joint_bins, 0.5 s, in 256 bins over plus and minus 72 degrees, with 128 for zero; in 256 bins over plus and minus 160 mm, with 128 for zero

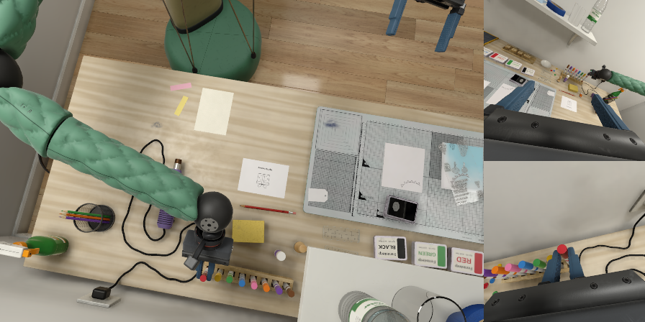R joints 74 55 -92 83 -147 68 93, 945 -581 172, 50 -53 -69, -72 -69 0, 15. L joints 34 21 -18 118 -126 72 10, 800 66 430, 58 -71 -39, -67 -69 28, 110. Torso joints 775. Camera 899 -433 1038, -15 11 -98, 57 82 0

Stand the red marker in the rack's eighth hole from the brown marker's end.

127 127 128 128 127 128 129 0 128 128 128 128 128 128 128 255 128
